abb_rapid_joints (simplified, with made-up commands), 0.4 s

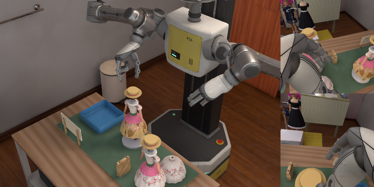R joints 106 37 -61 95 -113 93 -71, 600 84 363, 20 38 -90, 92 -39 4, 35, tips 13 15 134, 17 85 136, 7 47 79, -10 43 70. L joints 22 96 12 114 118 -72 42, 511 386 368, -11 -54 -83, -99 11 6, 58, tips 13 -14 134, 26 -89 135, 6 -89 135, -11 -43 71. Torso joints 521. Base. Camera 1463 1016 1239, -56 -56 -61, -70 71 -1
T_ROB_R: MoveAbsJ [105.7,37.0,-60.6,95.0,-113.0,93.2,-70.6], v10, fine, tool0;
T_ROB_R: g_MoveTo 35.2;
T_ROB_R: Set_thumb [12.7,14.6,134.2];
T_ROB_R: Set_index [16.7,85.0,135.6];
T_ROB_R: Set_middle [6.6,47.0,78.7];
T_ROB_R: Set_ring [-10.5,43.4,70.1];
T_ROB_L: MoveAbsJ [22.4,95.8,12.5,114.2,118.2,-72.3,42.3], v10, fine, tool0;
T_ROB_L: g_MoveTo 58.0;
T_ROB_L: Set_thumb [12.7,-14.4,133.9];
T_ROB_L: Set_index [25.6,-88.6,135.2];
T_ROB_L: Set_middle [6.4,-88.7,135.3];
T_ROB_L: Set_ring [-11.0,-43.0,71.1];
Set_torso [521.4];
Set_base [0.0,0.0,0.0];

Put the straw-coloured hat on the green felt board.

T_ROB_R: MoveAbsJ [104.3,37.2,-60.2,101.4,-116.9,95.2,-54.5], v80, fine, tool0;
T_ROB_R: g_MoveTo 43.4;
T_ROB_R: Set_thumb [11.7,9.4,134.0];
T_ROB_R: Set_index [16.4,91.9,135.7];
T_ROB_R: Set_middle [6.6,46.8,80.7];
T_ROB_R: Set_ring [-11.3,43.4,71.2];
T_ROB_L: MoveAbsJ [27.0,85.9,5.4,114.0,121.2,-65.0,46.0], v200, fine, tool0;
T_ROB_L: g_MoveTo 58.5;
T_ROB_L: Set_thumb [12.7,-13.4,133.9];
T_ROB_L: Set_index [25.6,-87.6,135.2];
T_ROB_L: Set_ring [-10.7,-43.0,71.7];
Set_base [0.0,0.1,0.0];
